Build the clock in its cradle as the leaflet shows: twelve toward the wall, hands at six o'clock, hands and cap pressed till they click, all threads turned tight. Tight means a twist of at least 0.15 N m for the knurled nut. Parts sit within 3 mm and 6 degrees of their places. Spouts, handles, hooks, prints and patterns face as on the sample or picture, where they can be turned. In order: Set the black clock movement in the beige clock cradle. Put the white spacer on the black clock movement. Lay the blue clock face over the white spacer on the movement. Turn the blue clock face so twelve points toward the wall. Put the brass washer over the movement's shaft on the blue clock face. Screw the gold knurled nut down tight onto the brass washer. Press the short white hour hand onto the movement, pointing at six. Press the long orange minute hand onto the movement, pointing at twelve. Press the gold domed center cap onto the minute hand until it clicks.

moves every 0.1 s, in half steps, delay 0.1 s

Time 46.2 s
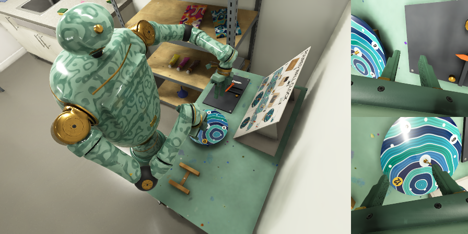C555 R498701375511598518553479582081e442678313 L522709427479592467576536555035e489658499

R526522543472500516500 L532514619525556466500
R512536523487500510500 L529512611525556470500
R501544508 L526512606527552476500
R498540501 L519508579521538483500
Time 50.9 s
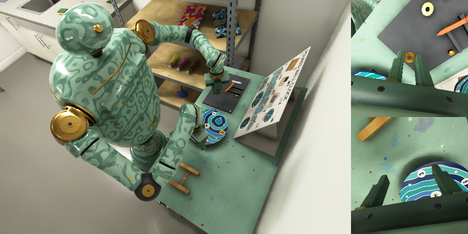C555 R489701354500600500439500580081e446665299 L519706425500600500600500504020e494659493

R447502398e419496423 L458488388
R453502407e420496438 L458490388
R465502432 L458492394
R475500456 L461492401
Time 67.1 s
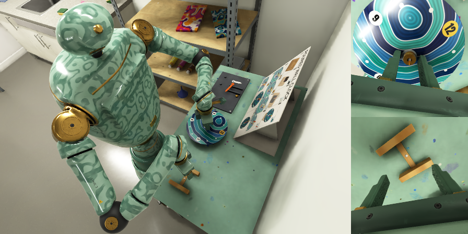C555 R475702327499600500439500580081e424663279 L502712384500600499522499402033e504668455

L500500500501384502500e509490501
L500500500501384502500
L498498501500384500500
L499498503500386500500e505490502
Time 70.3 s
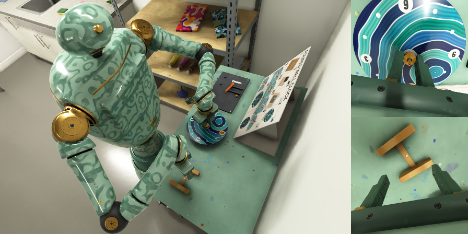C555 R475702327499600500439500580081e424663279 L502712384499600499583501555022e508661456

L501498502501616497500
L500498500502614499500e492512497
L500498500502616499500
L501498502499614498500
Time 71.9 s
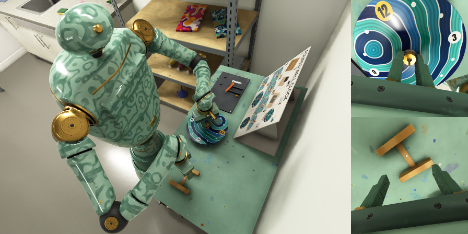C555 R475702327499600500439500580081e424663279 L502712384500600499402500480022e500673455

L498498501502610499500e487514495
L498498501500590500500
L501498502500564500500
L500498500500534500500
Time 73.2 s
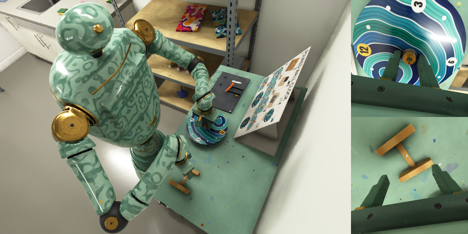C555 R475702327499600500439500580081e424663279 L502712384500600500420500560033e497676453

L501500502500420500500
L498500501500398500500
L500498500500388500500e512488504
L500498500500386500500
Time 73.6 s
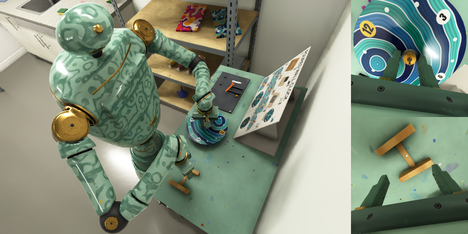C555 R475702327499600500439500580081e424663279 L502712384500600500400500505033e499674454

L500500500498386501500
L498500501498386501500e509488505
L499498503500384500500
L501498502500386500500e510488502
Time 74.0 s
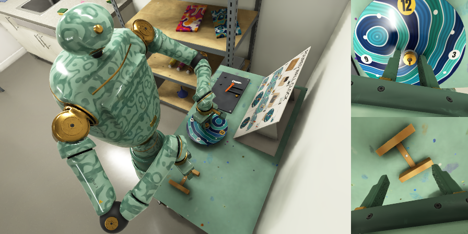C555 R475702327499600500439500580081e424663279 L502712384500600499432499426033e501671455

L500498500500384500500
L498500501500386500500
L500500500500386500500e507490501
L500500500500384500500
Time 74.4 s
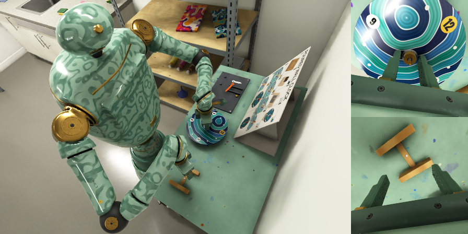C555 R475702327499600500439500580081e424663279 L502712384500600500514500401033e504668456

L498498501498386501500
L498498501498386501500e508490503
L498500501500386500500
L500500500501386502500
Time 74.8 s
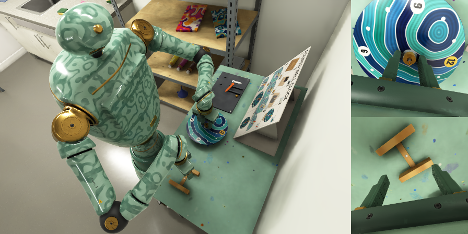C555 R475702327499600500439500580081e424663279 L502712384500600499586499448033e506665456

L500498500498384501500e507490501
L498498501498386501500
L498498501498386501500
L500500500500384500500e506490500
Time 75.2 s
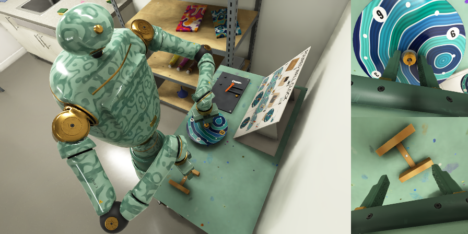C555 R475702327499600500439500580081e424663279 L502712384500600499594500533033e508663456

L500500500501386502500
L500498500499384503500
L498498501498386501500e504492500
L498498501500390500500
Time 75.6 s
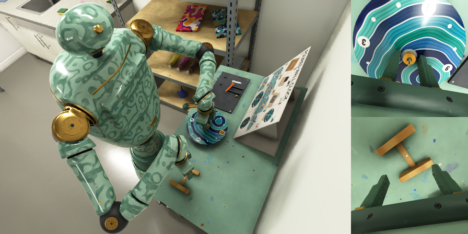C555 R475702327499600500439500580081e424663279 L502712384500600500534500594033e509660456

L498500501500408500500
L500500500500436500467
L500498500500466500500
hold
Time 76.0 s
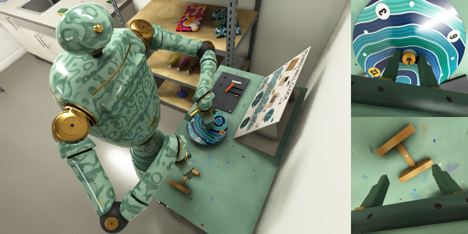C555 R475702327499600500439500580081e424663279 L502712384500600500466500594022e511658456

hold
hold
hold
L500500500500526500500e494508502
L500500500500554500500
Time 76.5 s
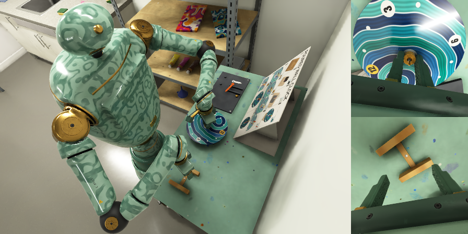C555 R475702327499600500439500580081e424663279 L502712384500600500462500592021e511658456

L500500500500582500500
L500500500500604500500e493512503
L498500501500612500500
L499500503500614500500
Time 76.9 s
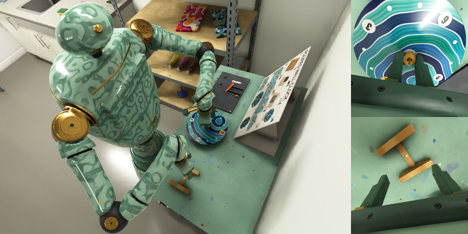C555 R475702327499600500439500580081e424663279 L502712384500600500520500598021e509660456

L501500502500614500500e492514501
L501500502502614499500
L500500500502614499500
L501500502502614499500e491514499
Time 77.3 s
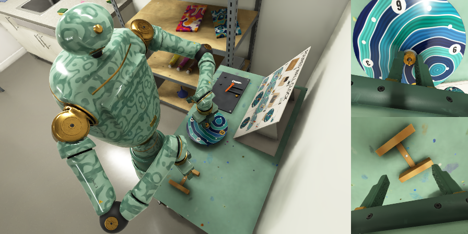C555 R475702327499600500439500580081e424663279 L502712384500600499589500546021e508662456

L501500502502616499500
L501500502502614499500
L501500502501614497500e490512498
L501500502501616497500
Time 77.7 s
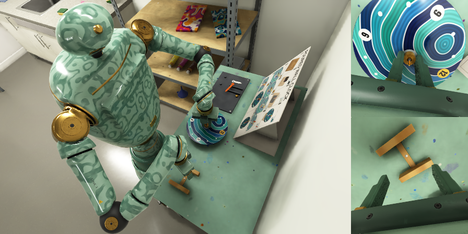C555 R475702327499600500439500580081e424663279 L502712384499600499592500462021e506665456

L500500500501614497500
L500500500501614497500e490514498
L500500500501614497500
L501500502502616499500e490514498
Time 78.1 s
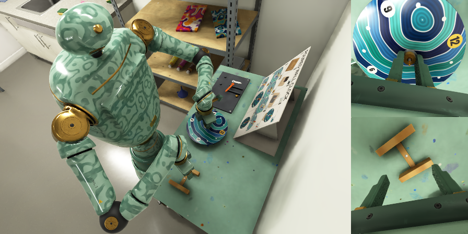C555 R475702327499600500439500580081e424663279 L502712384500600500528500404021e504668456

L501500502500614500500
L500500500499614498500
L500500500499616498500e488516496
L500500500499616498500
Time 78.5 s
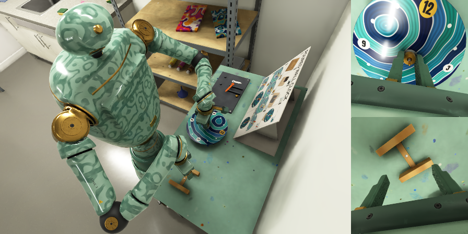C555 R475702327499600500439500580081e424663279 L502712384499600500444500417021e502670455

L500500500499614498500e486516497
L500500500499616498500
L498500501500614500500e484516498
L498500501500610500500
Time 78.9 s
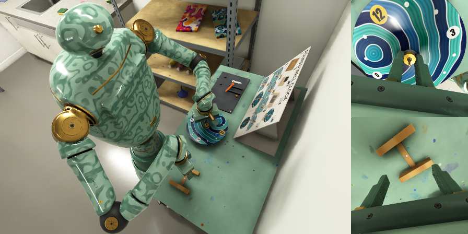C555 R475702327499600500439500580081e424663279 L502712384500600500400500491021e500673454

L500500500500590500500
L501500502500566500500e488512498
L501500502500536500500
hold
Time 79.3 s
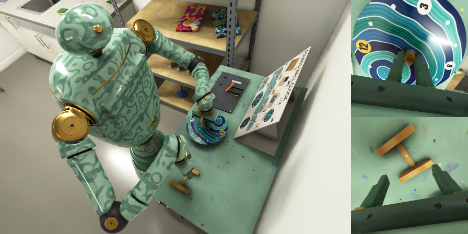C555 R475702327499600500439500580081e424663279 L502712384500600500417500556021e497676453

hold
L498500501499498498512
hold
hold
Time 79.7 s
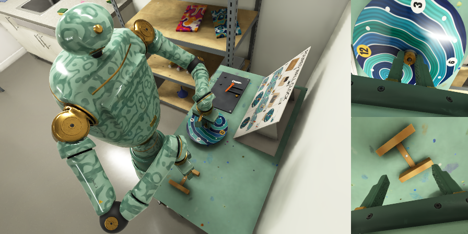C555 R475702327499600500439500580081e424663279 L502712384500600500421500561023e496676453

L500498500
L500498500498496501500
L500500500498478501500
L498500501500456500500
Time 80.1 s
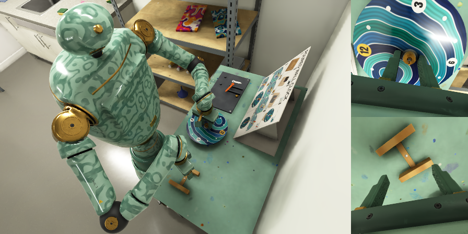C555 R475702327499600500439500580081e424663279 L502712384500600499420500559033e496676453

L500498500500428500500
L500498500500404500500e512488504
L500500500500394500500
L498500501498394501500
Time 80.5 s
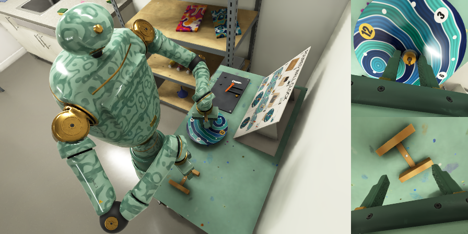C555 R475702327499600500439500580081e424663279 L502712384500600500401500511033e499674454

L501498502498392501500e510488504
L500498500500392500500
L500498500500392500500e509488501
L500500500498392501500
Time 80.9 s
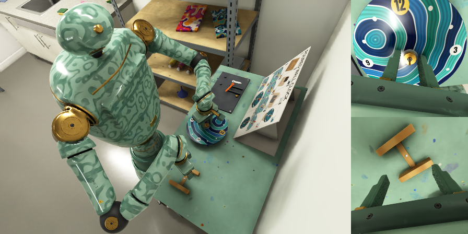C555 R475702327499600500439500580081e424663279 L502712384500600500425500434033e501671455

L501500502498392501500
L499498503500394500500e510490502
L498498501501394502500
L497500499498392501500
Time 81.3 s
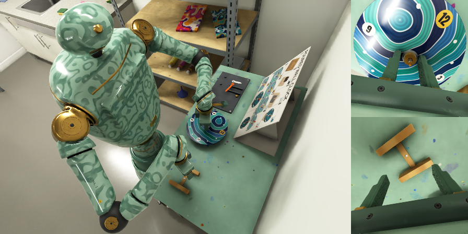C555 R475702327499600500439500580081e424663279 L502712384500600500497500400033e503669456

L500500500500392500500e507490501
L500498500500396500500
L500498500500418500500
L498500501498442501467
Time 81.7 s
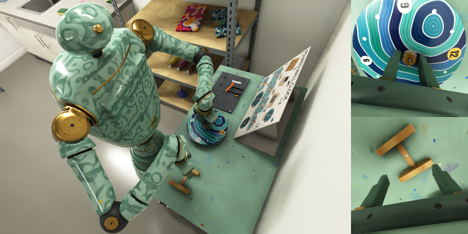C555 R475702327499600500439500580081e424663279 L502712384500600500571500430033e505666456

L498500501498470501500
L500498500500492500500
L500498500
hold
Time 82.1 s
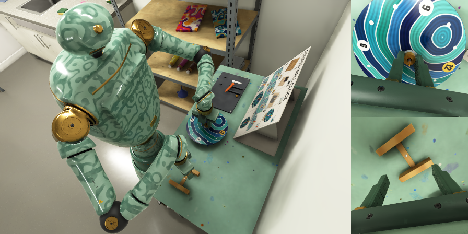C555 R475702327499600500439500580081e424663279 L502712384500600500587500451020e506665456

hold
L500498500500520500500
L500498500500546500500e493508499
L498498501500574500500
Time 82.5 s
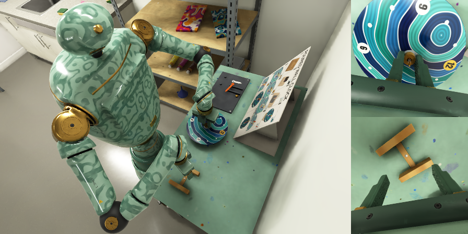C555 R475702327499600500439500580081e424663279 L502712384500600500581500442020e506665456

L498498501502594499500
L500498500502604499500e492512497
L500498500500606500500
L498498501500604500500
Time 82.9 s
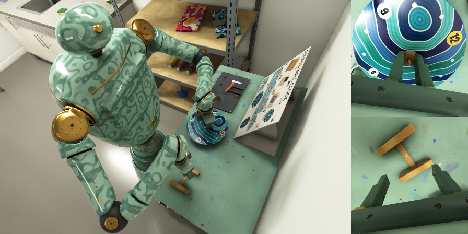C555 R475702327499600500439500580081e424663279 L502712384500600500522500403020e504667455

L498498501499604498500e490512498
L500498500500606500500
L500500500502604499500e490512498
L499498503501606497500
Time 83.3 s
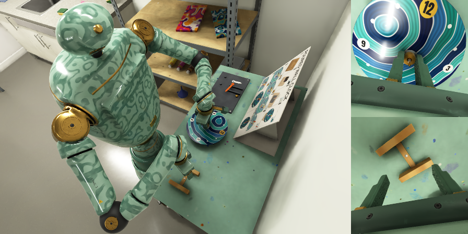C555 R475702327499600500439500580081e424663279 L502712384499600500446499416020e502670455

L499498503499602498500e488514498
L499500503502582499500
L500500504502558499500
L500500504502532499500
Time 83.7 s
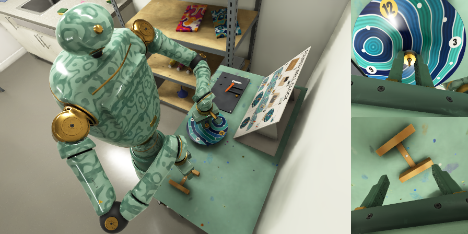C555 R475702327499600500439500580081e424663279 L502712383500600499405500468020e500673454

hold
hold
L500500504502500499500
L500500504502496499500
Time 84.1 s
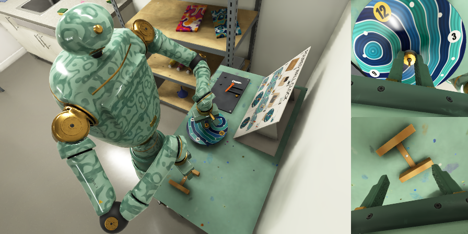C555 R475702327499600500439500580081e424663279 L502712383500600499403500476020e500673455

L500500504502494499500
L500498504502494499513
hold
L502500504
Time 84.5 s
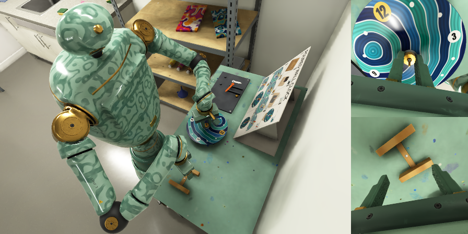C555 R475702327499600500439500580081e424663279 L502712384500600499404500472032e500673455

L501500502500498500500
L498498501
L498488501
L501474502
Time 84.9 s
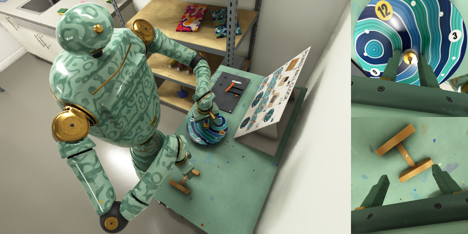C555 R475702327499600500439500580081e424663279 L502712384500600500404500472033e500672455

L506458510500496500500
L513452527500492500500
L529468555501484502500e512474551
L546488580501474502487e495484578
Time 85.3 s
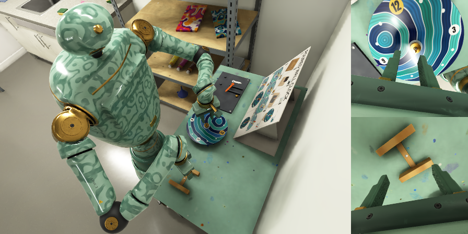C555 R475702327499600500439500580081e424663279 L505703388500600499405500467033e505666458

L556500598500470500500e482486594
L559506606500468500500e472486596
L560510607500466500500e468484589
L561510607502466499500e466480581
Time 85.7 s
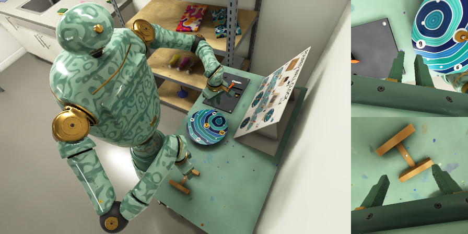C555 R475702327499600500439500580081e424663279 L518703410500600499416499446020e501663477

L561514607502466499500
L561520607500466500500
L561522607500468500500
L561524605502468499500
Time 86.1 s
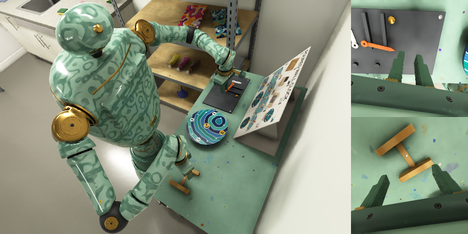C555 R475702327499600500439500580081e424663279 L531707434499600499433499426020e494658494

L557524602502468499500
L553520593502470499500e481490523
L540514570501478497500
L524510542499486498500
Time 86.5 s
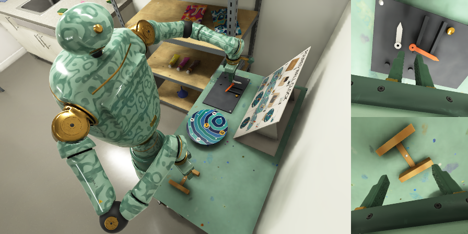C555 R475702327499600500439500580081e424663279 L544712455499600500452499412020e489654501

L510504520500492500500
L502502506
hold
hold
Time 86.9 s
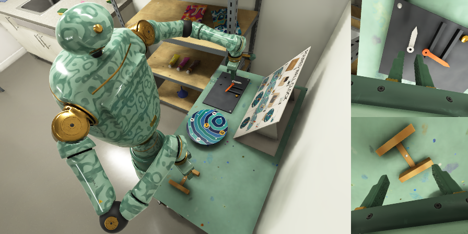C555 R475702327499600500439500580081e424663279 L546713459500600500456499410020e488654502

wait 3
L499500498
hold
hold
L500504500
L499510498500502500500
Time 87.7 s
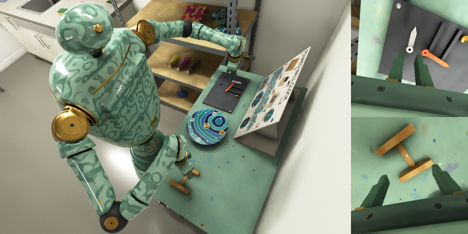C555 R475702327499600500439500580081e424663279 L546714459500600500456500410020e488654502

L501520497
L502528499500502500500
L500530500
L500524500
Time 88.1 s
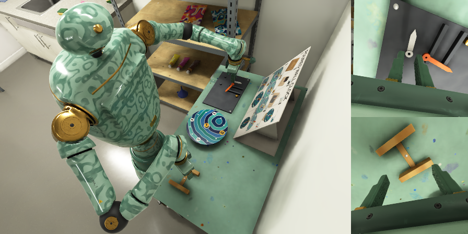C555 R475702327499600500439500580081e424663279 L547719459499600500455499411020e488656501

L500516500
L500508500
hold
hold
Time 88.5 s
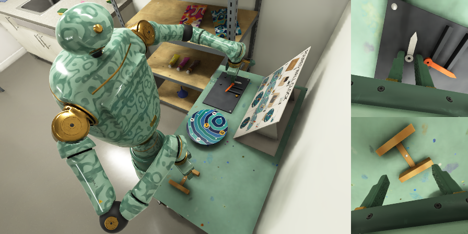C555 R475702327499600500439500580081e424663279 L547722459500600500455499411020e488658500

hold
L500498500500500500480
hold
hold
hold
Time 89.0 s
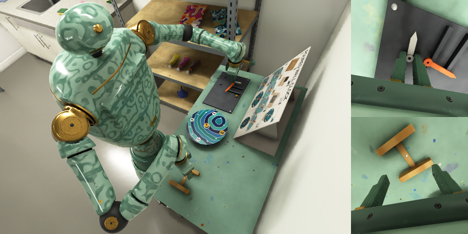C555 R475702327499600500439500580081e424663279 L547722459500600500455499411013e488658500

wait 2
L498490501
L497480499
L494468490500490500500
L487460479500474500500
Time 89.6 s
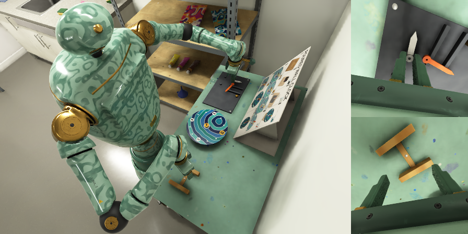C555 R475702327499600500439500580081e424663279 L546719458500600500456500410013e488657500

L474462459500450500500
L463470437500428500500
L457476427500416500500
L452478420498408501500
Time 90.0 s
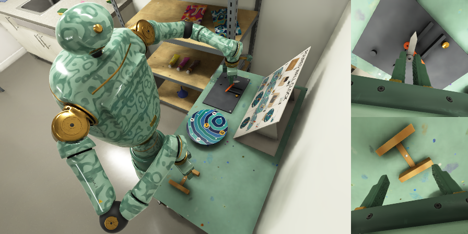C555 R475702327499600500439500580081e424663279 L540711447501600500498500400013e490654501

L454478420498406501500
L454478420499404503500
L453478422499406503500e527512461
L453480422498406501500
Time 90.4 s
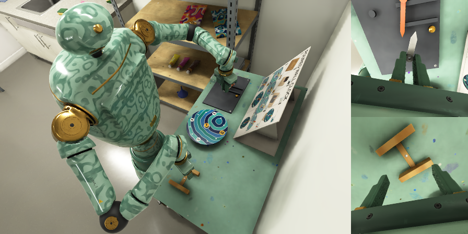C555 R475702327499600499439500580081e424663279 L530706430500600500564500423013e495655495

L451484418498404501500
L453488418498404501500
L453492418498406501500
L452492420498406501500
